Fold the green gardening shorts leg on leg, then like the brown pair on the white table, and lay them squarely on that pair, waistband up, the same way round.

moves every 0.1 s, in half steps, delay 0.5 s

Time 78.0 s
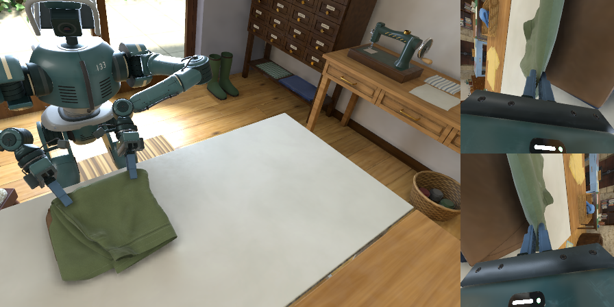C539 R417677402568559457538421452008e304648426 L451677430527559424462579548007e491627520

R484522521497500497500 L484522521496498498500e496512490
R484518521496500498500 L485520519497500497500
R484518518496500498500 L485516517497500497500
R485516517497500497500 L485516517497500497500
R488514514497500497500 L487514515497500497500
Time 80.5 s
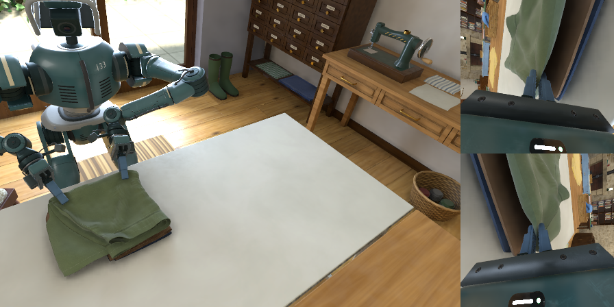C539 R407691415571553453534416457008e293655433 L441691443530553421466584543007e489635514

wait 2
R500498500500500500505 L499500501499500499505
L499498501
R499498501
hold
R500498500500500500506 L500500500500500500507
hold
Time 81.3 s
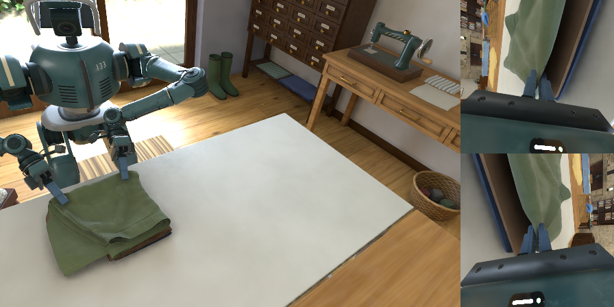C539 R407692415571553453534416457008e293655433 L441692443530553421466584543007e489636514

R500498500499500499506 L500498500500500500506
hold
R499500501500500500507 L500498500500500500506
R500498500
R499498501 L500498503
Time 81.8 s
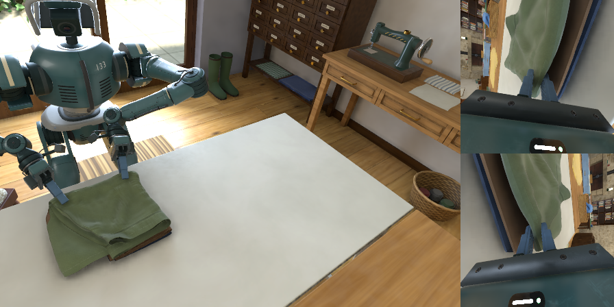C539 R406691415571553453534416457019e293655433 L441691443530552420466584542020e489636514

R496498507 L496498507501500501500
R491500511501500501500 L491500511
R488500514503500503500 L488500514501500501500
R487500515 L487500515503500503500
R488498517501500501500 L487500515
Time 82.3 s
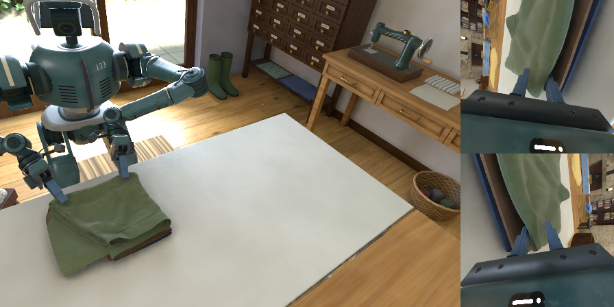C539 R406691415571552453534416457032e293655433 L441691443530552420466584542032e489636514

R487500515503500503500 L487500515503500503500
R487498515 L487498515
R488498517503500503500 L487496515504500502500e492490494
R490498515504500502500 L487496515504500502500
R490496512504500502500 L488496514503500503500
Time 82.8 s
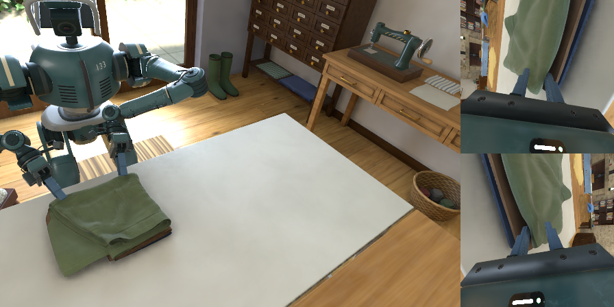C539 R404691418570554453535417456032e291654434 L439691446529554421465583544032e489636514

R491494511503500503500 L490496512503500503500
R491494511504500504500 L490496512504500504500
R494494508507500504500 L493494510506500503500
R494490506507500504500 L496490507507500504500
R496482504508500506500 L496480507508500506500
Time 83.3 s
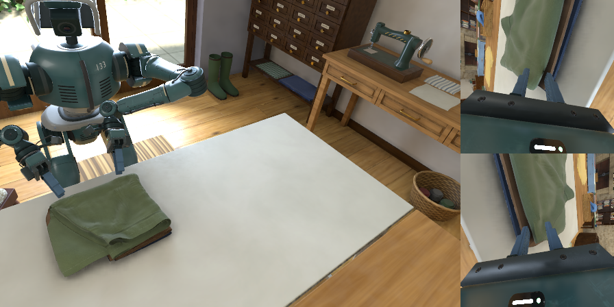C539 R401691422569556455536419454032e288653436 L435690450529557423464581546032e488634513

R496472507510500507500 L494470506508500509500
R496462507510500507500 L496464504511500509500
R497458506511500509500 L498460504511498509503
R497458503512500510500 L499458501511500509500
R500458500512500510504e516474488 L500460500512500510500e504488513
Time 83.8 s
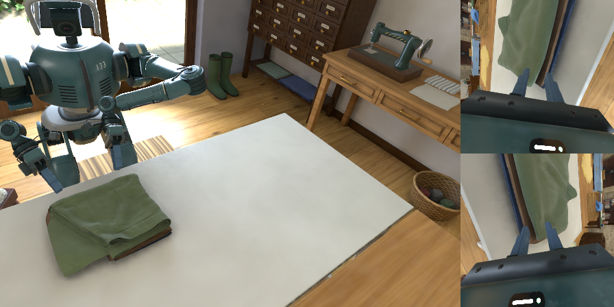C539 R399689425567561458539422451032e287652437 L433689453527561425461578549032e488633513

R504458496514500512500 L504458496514500512500e507474521
R509458492515500510505 L509458492514500512504
R512458486515500510500 L512456486514500512500
R513456482514500512500 L513456482514500512500
R516456479512500510500 L516456479514500512500
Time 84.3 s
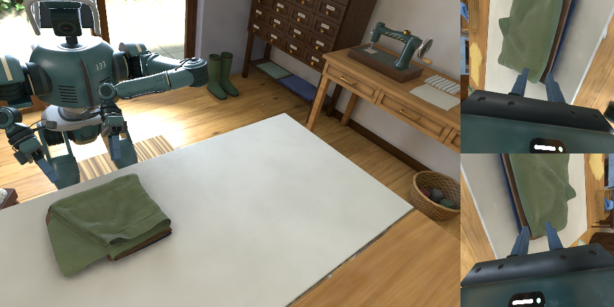C539 R398679426562570464545431444032e289648435 L432679454522569431455569556035e490627517

R517456478512500510504 L517454478512500510504
R517458478511500509500 L517458478511500509500
R519460476511500509500 L517460478510500507500
R519462479510500507500e538474488 L517462478510500507500
R516466482508500506500 L516466479508500506500
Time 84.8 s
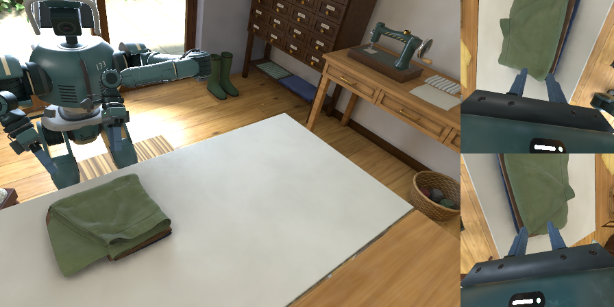C539 R400668424554580473552444436039e297642430 L434668451514580441448557564039e491622522

R509478489506500503500 L510478488504500504500
L504492496501500501503
L500500500
hold
hold
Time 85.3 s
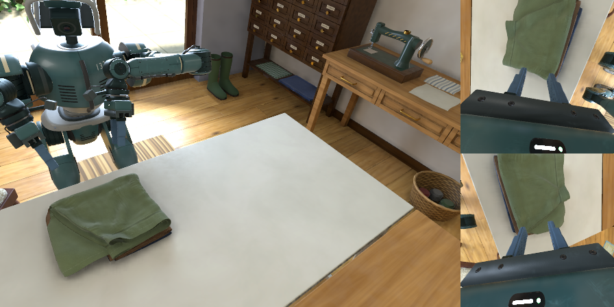C539 R404657418547586482556455430043e308636426 L439657446507586450444545570043e491620523

L500500500
hold
hold
R507502490 L508498509501500501500
R515504481500502500500 L517496517
R523508475 L522494523503500503500
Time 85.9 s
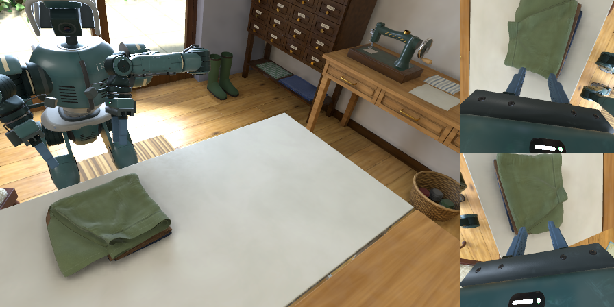C539 R406654417546587484557458429043e310635425 L440654444505588452443542571046e490620522

R525510474 L522494523503502503500
R526512469 L523494525504502502500
R529512467500502500500 L525494526506502503500
R533514465 L523492527
R536516465 L525492529504500504500
R539520466499502501500 L526492527506500503500
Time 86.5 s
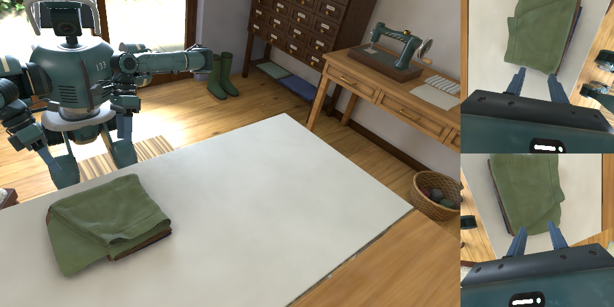C539 R410655412546587484556458429043e314635424 L444653448504588453443540572046e493620527

R540524464 L526494527506502503500
R540526464500502500500 L525494529504502504500e512498533
R543528464 L525494529504502504500e512500533
R543528467499502499500 L523494527506502503500
R545532468499502499495 L523496527507502504500
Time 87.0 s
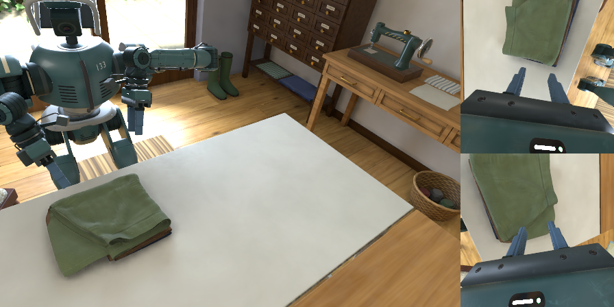C539 R419659403545588484555458428043e323636422 L451651455501590457443536574046e497622534

R545534468500502500500 L522496526507500504500
R547536471500502500483 L521498525504500504500
R550540474 L519500523504502504500
R551546479500500500485 L518500522504502502508
R547546483 L515500519
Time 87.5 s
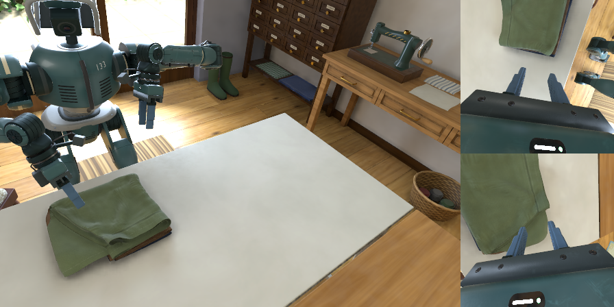C539 R430666394545587483554458427043e334639421 L457649463497592461443530576046e500623542

R541546485 L515500519501500501513
R527542491 L515500516
R514538495 L515500516500500500506
R507534496 L511498514
R506532497 L510498513500500500505
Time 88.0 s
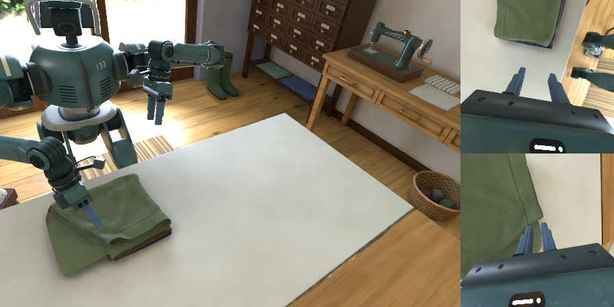C539 R443677387545588483554458427015e348643421 L462649469494593464443526578054e502625548

R504528499 L510500510
R501524499 L508502512500500500505
R500522500 L507500510
R500520500 L505500509500500500504
R501518499 L506500506
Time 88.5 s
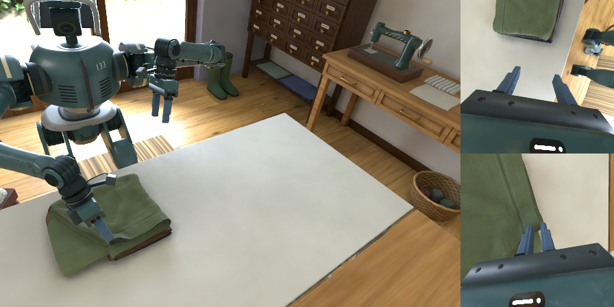C539 R448686386545588483554458427015e352647422 L465649472494593464443526578070e504626552

R500514500 L506500506
R500510500
hold
hold
R500502500
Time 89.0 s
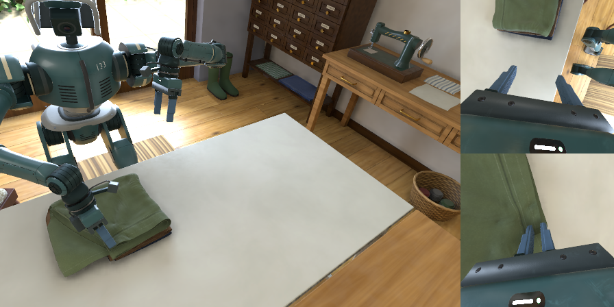C539 R448693385545587483554458427015e353650422 L467649475494593464443526578080e504627556

R500500500
R500492500
R500484500
R500476500
R500470500
R500466500
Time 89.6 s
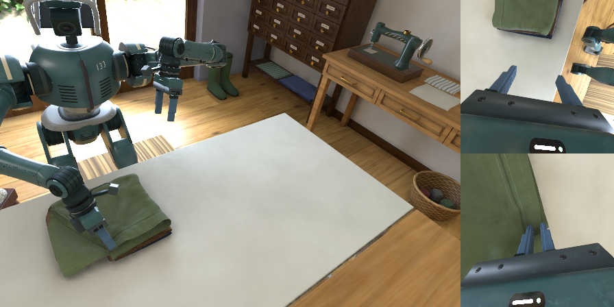C539 R448694385545587483554458427015e353650422 L468649476494593464443526578080e504627556

R497466500
R496462501
R496458501500500500509
R494456506
R491456508500500500514
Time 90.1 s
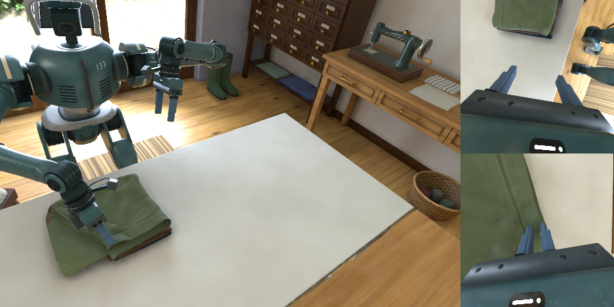C539 R448688385545587483554458427015e353648422 L468649475494593464443526578080e504627556

R483454514501500501500
R476452518501500501511
R470450523501500501500
R464452529501500501511
R460452533503500500500e459470498
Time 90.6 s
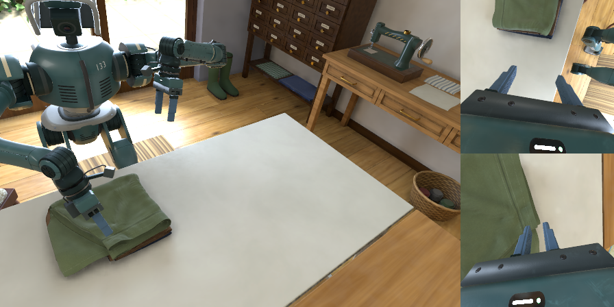C539 R447678386545588483554458427028e352644422 L468649475494593464443526578080e504627556

R455454537503500500510e452474499
R452454540503500503500
R451456541503500503508
R451458541
R451462541501500501506
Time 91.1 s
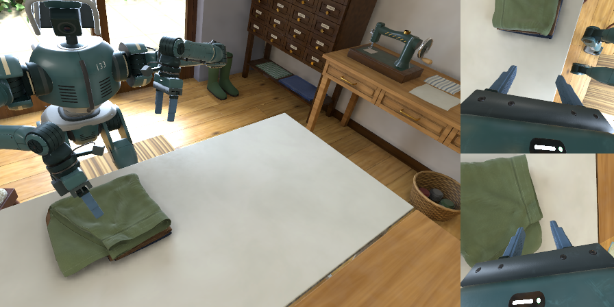C539 R438664393544588484554459426053e343636421 L468649475494593464443526578080e504627556

R452464540
R455468537503500500504
R461472534
R467476529
R480486517
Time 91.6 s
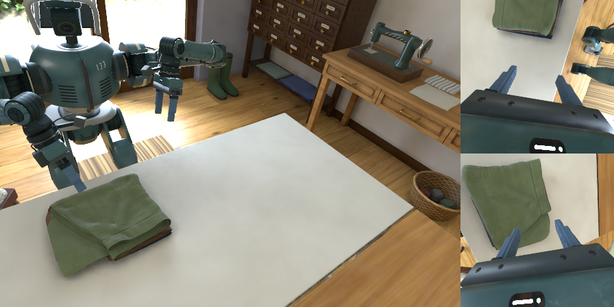C539 R425653404543589485555461426076e331632422 L468649475494593464443526578080e504627556

hold
hold
hold
hold
hold
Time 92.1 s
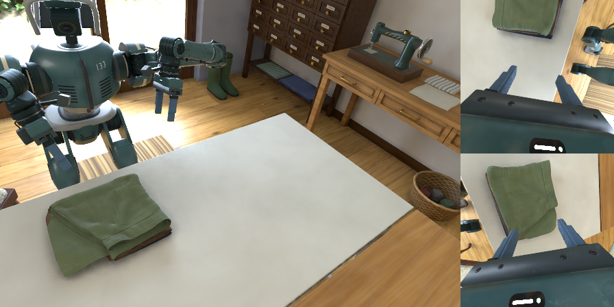C539 R415647412543589486555462425080e324630423 L468649475494593464443526578080e504627556

hold
hold
hold
hold
hold
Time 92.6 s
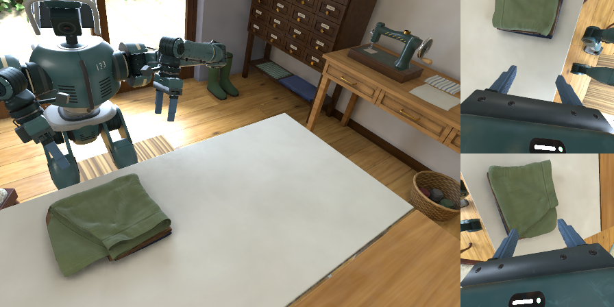C539 R415646412543589486555462425080e323630423 L468649475494593464443526578080e504627556

hold
hold
hold
hold
hold
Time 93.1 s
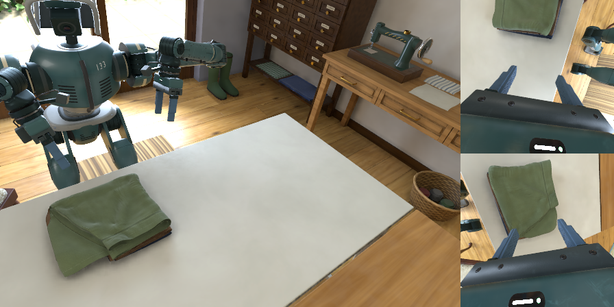C539 R415646412543589486555462425080e323630423 L468649475494593464443526578080e504627556

done
